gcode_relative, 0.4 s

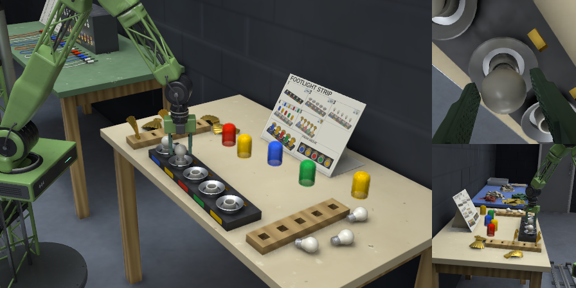R 681 77 86, -1 0 -100, 94 34 -1, 57. Base. Camera 1202 -1546 959, -21 87 -44, 97 23 0

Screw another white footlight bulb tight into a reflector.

G91 G1 X-0.6 Y0.1 Z0.5 A-0.1 B-0.2 C29.4 S57.0
